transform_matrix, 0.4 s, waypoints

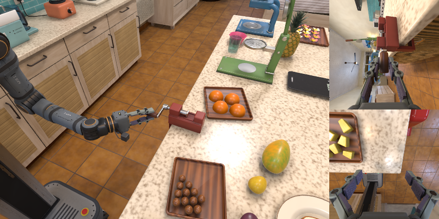R 640 -217 106, 0 0 -100, 0 -100 0, 106. L 487 423 64, 64 76 -11, 1 -15 -99, 23. Camera 782 -64 651, -30 65 -70, 91 41 -1
right matrix: 1.000 0.000 -0.001 0.640 0.000 -1.000 -0.001 -0.217 -0.001 0.001 -1.000 0.106; gripper: 0.106
left matrix: 0.769 0.009 0.639 0.487 -0.631 -0.149 0.762 0.423 0.102 -0.989 -0.109 0.064; gripper: 0.023

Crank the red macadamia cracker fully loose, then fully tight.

right matrix: 1.000 0.000 -0.001 0.641 0.000 -1.000 -0.001 -0.217 -0.001 0.001 -1.000 0.105
left matrix: 0.768 -0.004 0.640 0.486 -0.631 -0.168 0.757 0.484 0.105 -0.986 -0.132 0.007; gripper: 0.020
